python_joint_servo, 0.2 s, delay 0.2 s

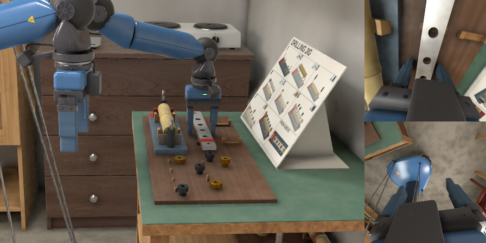R joints 6 -30 137 0 -107 -6, 244 -233 948, 0 0 -100, 0 -100 0, 94. L joints 20 14 62 0 -77 78, 482 359 770, 0 0 -100, 99 13 0, 55. Torso joints 780. Base. Camera 445 -1202 1295, -1 95 -31, 100 2 4
right.servo_j([0.108, -0.524, 2.398, 0.000, -1.874, -0.108])
right.gripper.move(0.094)
left.servo_j([0.344, 0.250, 1.088, 0.003, -1.338, 1.354])
left.gripper.move(0.055)
torso.move(0.780)
base.move(0.000, 0.000, 0.000)

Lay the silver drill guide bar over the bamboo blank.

right.servo_j([0.108, -0.525, 2.398, 0.000, -1.873, -0.108])
left.servo_j([0.344, 0.248, 1.097, 0.003, -1.343, 1.355])
left.gripper.move(0.000)
